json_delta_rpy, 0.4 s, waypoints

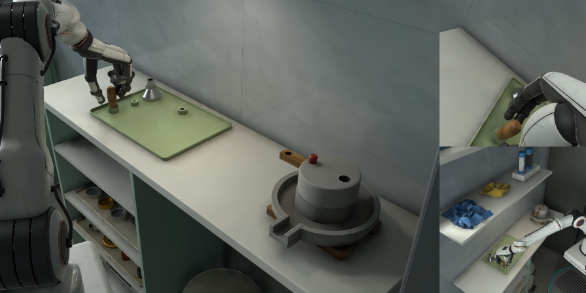R 358 696 65, 0 -1 -100, 92 39 0, 40, tips 21 35 176, 34 97 178, 9 97 178, -14 57 93, -31 56 84. Camera 92 -652 728, 35 77 -53, 91 -42 0

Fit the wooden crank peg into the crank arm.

{"arm": {"position": {"x": 1.8, "y": -0.1, "z": 0.0}, "thumb": {"thumb_x": 0.0, "thumb_y": 0.1, "thumb_z": 0.0}, "index": {"index_x": 0.0, "index_y": 0.2, "index_z": 0.0}, "middle": {"middle_x": 0.0, "middle_y": 0.2, "middle_z": 0.1}, "ring": {"ring_x": -0.1, "ring_y": 0.1, "ring_z": -0.5}, "little": {"little_x": 0.7, "little_y": 0.4, "little_z": -0.3}}}
